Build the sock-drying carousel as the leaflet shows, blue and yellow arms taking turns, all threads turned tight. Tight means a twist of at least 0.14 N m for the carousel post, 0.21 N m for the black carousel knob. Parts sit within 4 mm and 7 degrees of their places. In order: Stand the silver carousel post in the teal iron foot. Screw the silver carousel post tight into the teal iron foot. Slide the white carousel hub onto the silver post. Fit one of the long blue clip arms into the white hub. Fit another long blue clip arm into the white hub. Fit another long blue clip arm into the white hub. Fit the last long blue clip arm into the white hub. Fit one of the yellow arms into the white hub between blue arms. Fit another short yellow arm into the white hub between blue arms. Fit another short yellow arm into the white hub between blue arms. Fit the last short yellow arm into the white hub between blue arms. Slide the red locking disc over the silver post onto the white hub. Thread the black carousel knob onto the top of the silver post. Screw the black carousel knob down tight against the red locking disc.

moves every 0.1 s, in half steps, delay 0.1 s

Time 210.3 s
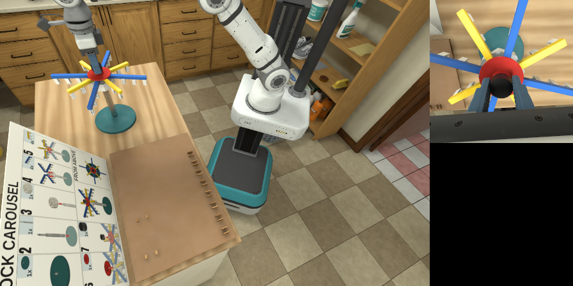C553 R408621411500600500457500590031e499562432

R501500502500500500511
hold
hold
hold
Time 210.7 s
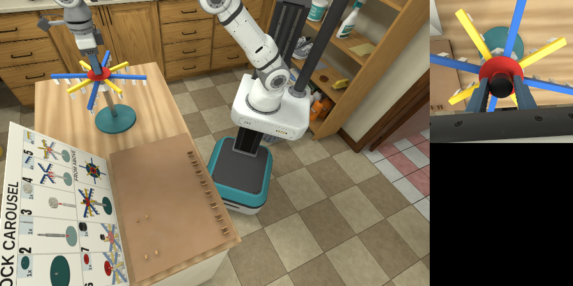C553 R408621412500600500457500590040e499562432

R499498498500492500500
R499498498500452500500
R500500500500410500500
R501500502500384500500
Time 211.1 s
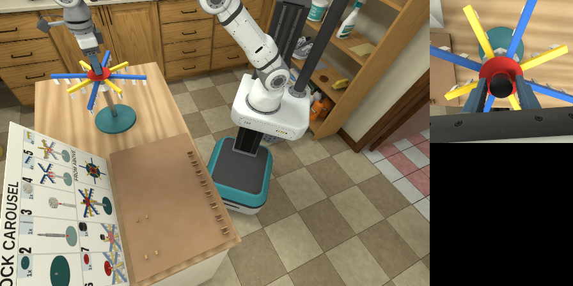C553 R408621411500600500440500580042e499562432

R500500500500380500500
R500500500500378500500
R500500500500378500500
R500500500500378500500
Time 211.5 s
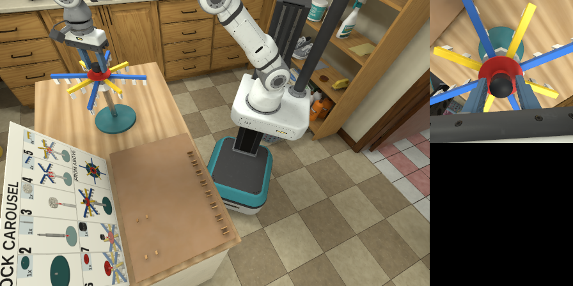C553 R408621412500600500401500510042e499562432

R500498500500380500500
R500500500500380500500
R500500500500378500500
R500500500500378500500
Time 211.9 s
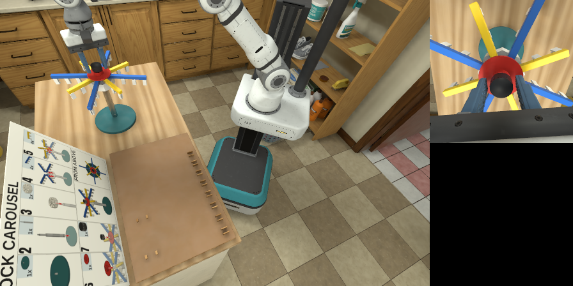C553 R408621412500600500425500433042e499561432

R500498500500378500500
R500500500500378500500
R500500500500378500500
R500500500500380500500
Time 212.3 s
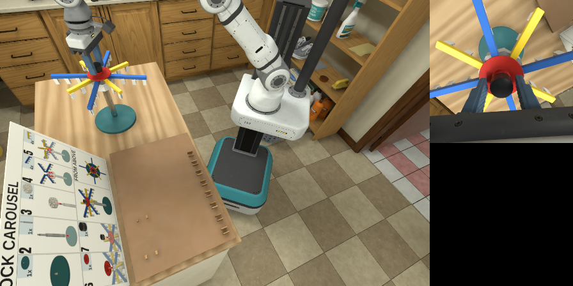C553 R408621412500600500500500400042e499561432

R500500500502380499500
R500500500502378499500
R500500500500378500500
R500500500500378500500
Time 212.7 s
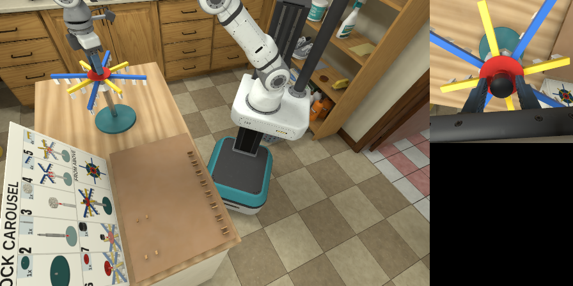C553 R408621411501600500574500433042e499562432

R501498502500378500500
R500500500500378500500
R500500500500380500500
R500500500500380500500
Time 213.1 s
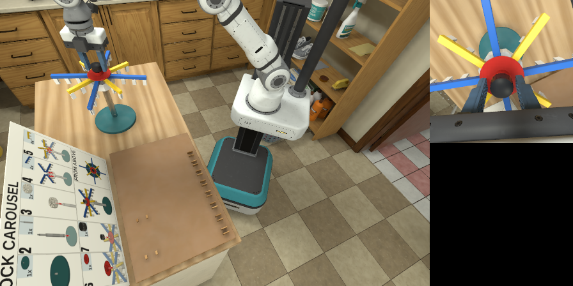C553 R408621412500600500600500510042e499562432

R500498500500378500500
R500500500500378500500
R500500500500378500500
R501500502500378500500
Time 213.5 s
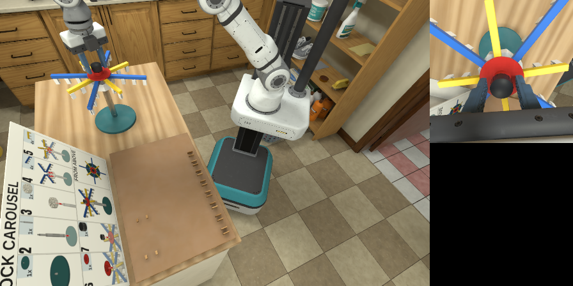C553 R408621412501600500560500580042e499562432

R500498500500386500500
R500500500500426500500
R500500500500468500500
hold
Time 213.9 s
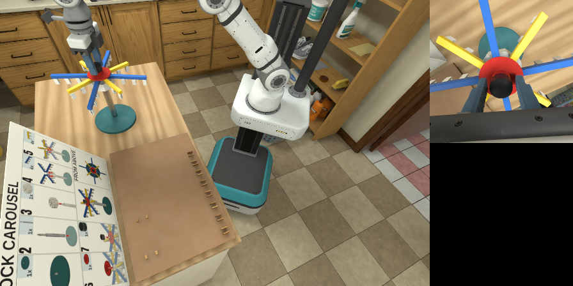C553 R408621412500600500500500600042e499562432

R500498500500500500460
R500500500500502500460
R500500500500500500460
R500500500500500500466
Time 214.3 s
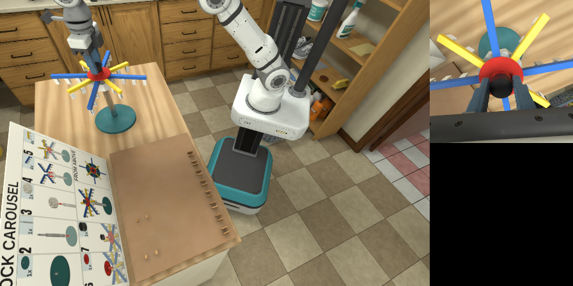C553 R408621411500600500499500600031e499562432

hold
hold
R501500502500508500500
R501500502500546500500
R500500500500590500500
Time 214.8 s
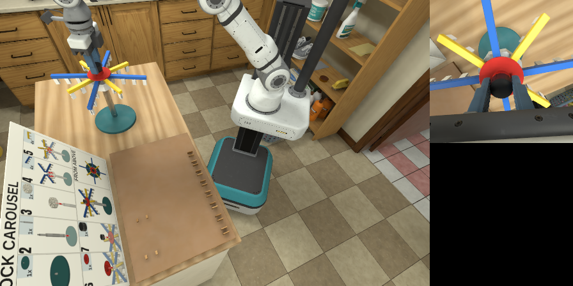C553 R408621411500600500500500600030e499562432

R500500500500616500500
R500500500500620500500
R500500500500622500500
R500500500500622500500
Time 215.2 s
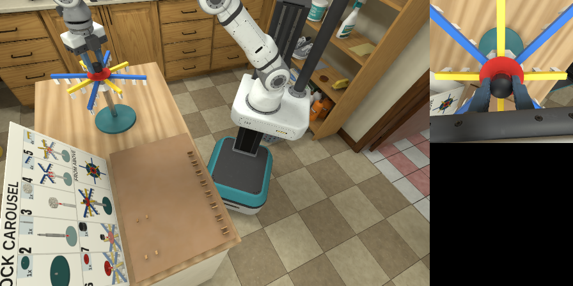C553 R408621412501600500564499577030e499562432

R500500500500622500500
R500500500500622500500
R500500500500622500500
R500500500501622502500
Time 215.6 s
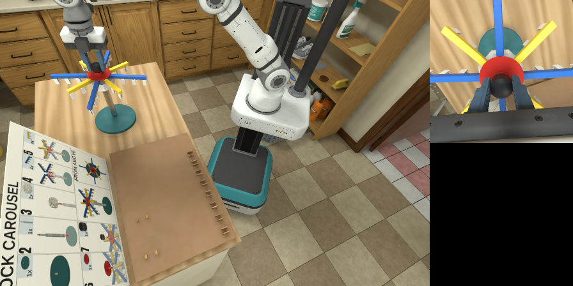C553 R408621412501600500600499504030e499562432

R500500500501622502500
R500500500500622500500
R498500501500620500500
R500500500501620502500
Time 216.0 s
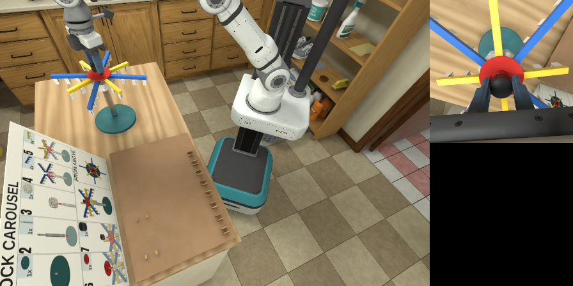C553 R408621412501600500569499428030e499562432

R500500500501622502500
R498500501500622500500
R498500501500622500500
R498500501500622500500
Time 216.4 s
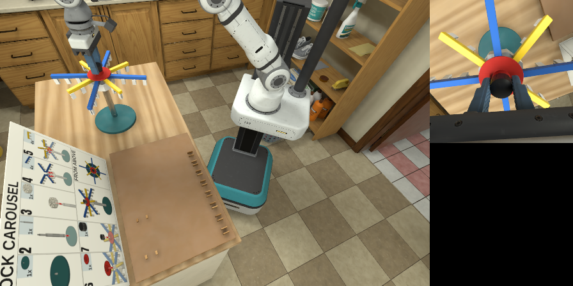C553 R408621411500600499494499400030e499561432

R498500501500622500500
R498500501502622499500
R498500501500622500500
R500500503500622500500
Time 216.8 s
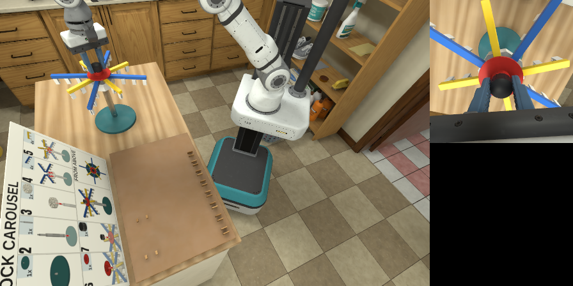C553 R408621411500600500422500438030e499562432

R500500503500622500500
R500500503500622500500
R501500502500622500500
R501500502500622500500
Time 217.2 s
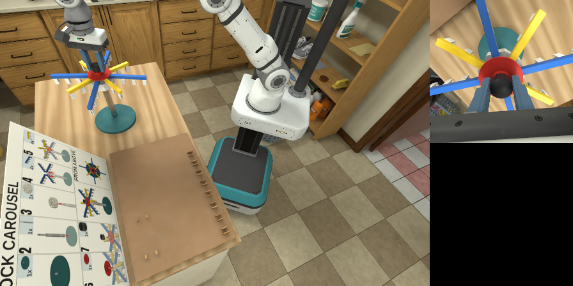C553 R408622411500600500401500517030e499561432

R501500502499620498500
R501500502499614498500
R501500502499576498500
hold
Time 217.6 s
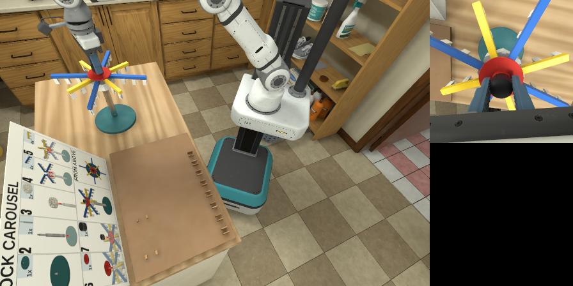C553 R408622411500600500445500583030e499561432

hold
hold
R501500502500500500511
hold
hold
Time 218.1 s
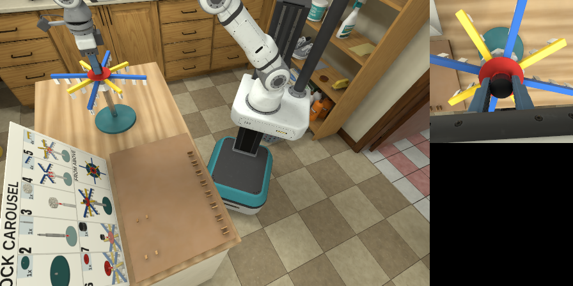C553 R408622411500600500457500590030e499561432

hold
hold
hold
R499500498500474500500
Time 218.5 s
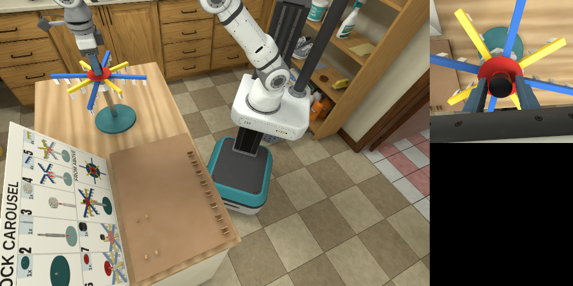C553 R408622412500600500457500590041e499561432

R500500500500430500500
R500500500500394500500
R500498500500382500500
R500498500500380500500
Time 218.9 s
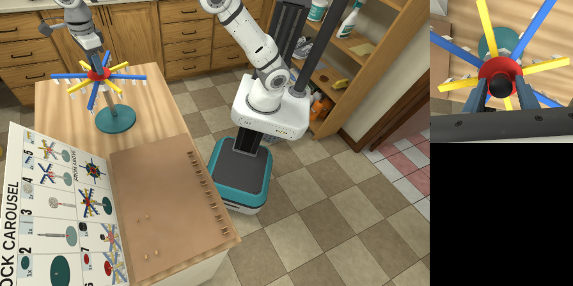C553 R408622412500600500425500566041e499561432

R500500500499378498500
R500500500499378498500
R500500500500378500500
R502500499500378500500
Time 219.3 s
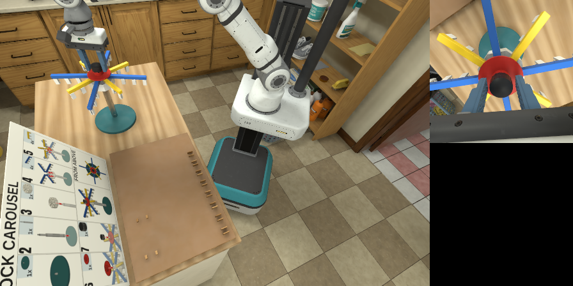C553 R408622412500600500401500489041e499562432

R502500499500378500500
R500500500500378500500
R498500501500380500500
R500498500500380500500
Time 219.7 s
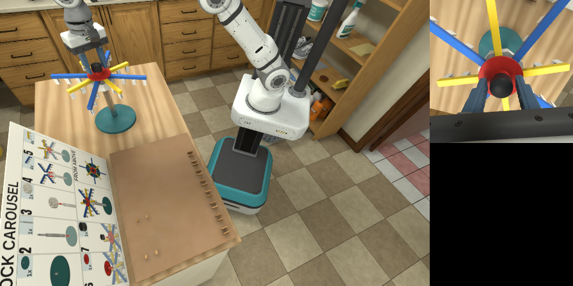C553 R408622411500600500441500419041e499562432

R500500500500378500500
R500500500500378500500
R501500502500378500500
R500500500500378500500
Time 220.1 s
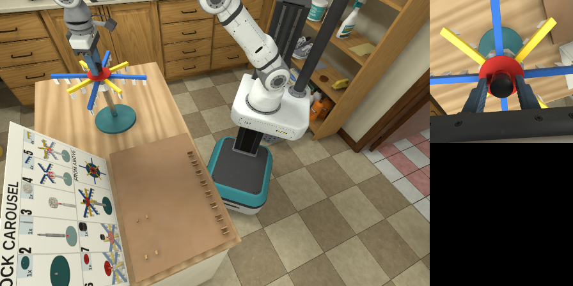C553 R408622411500600500521500402041e499562432

R500500500500378500500
R500498500500380500500
R500500500500380500500
R501500502500378500500
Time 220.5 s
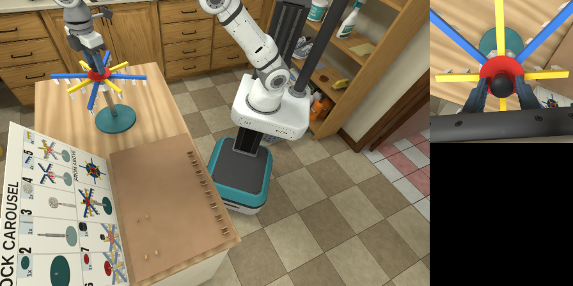C553 R408622411501600500586499449041e499562432

R500500500500378500500
R500500500500378500500
R500500500500378500500
R500500500500378500500
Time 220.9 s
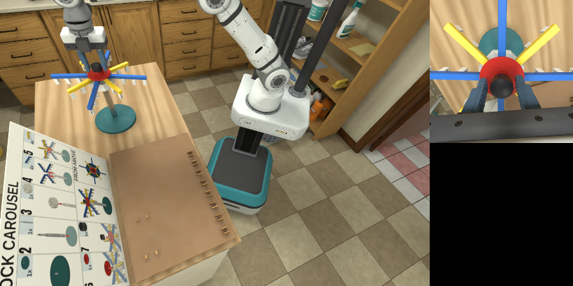C553 R408622412501600500595499530041e499562432

R502498499500378500500
R500500500498380501500
R500500500498380501500
R501500502500404500500
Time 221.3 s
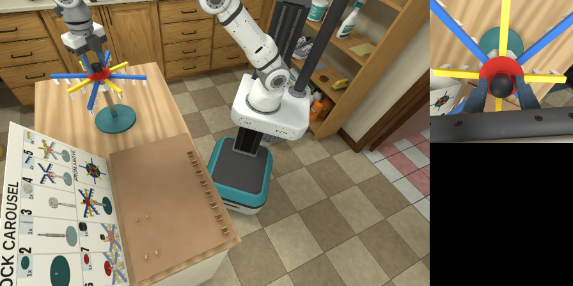C553 R408622411501600500542500591041e499562432

R500498500500446500500
hold
hold
R500500500500502500460
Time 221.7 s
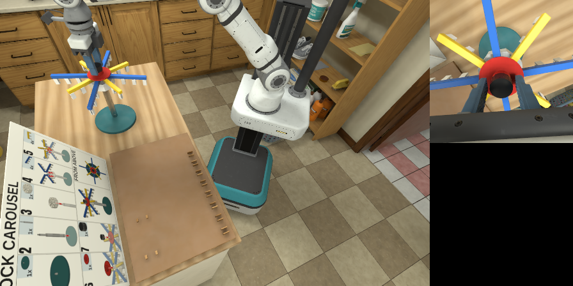C553 R408621411501600500498500600041e499562432

R500500500500502500460
R500500500500500500460
R500500500500500500462
hold
